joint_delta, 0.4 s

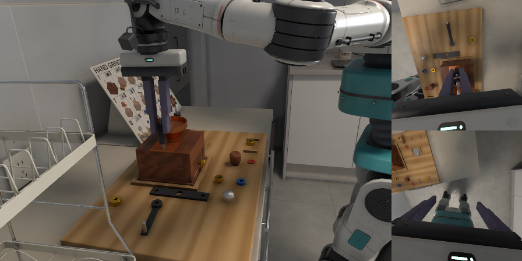R joints 128 13 -84 99 -51 97 -90, 305 7 347, 0 0 -100, 0 -100 0, 128. L joints 96 82 -86 87 90 -100 -61, 408 537 168, 0 0 -100, 92 39 0, 16. Torso joints 392. Base. Camera -36 998 415, 56 -74 -38, -81 -58 -5

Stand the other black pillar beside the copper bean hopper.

L484505494506499524500484 B500500500
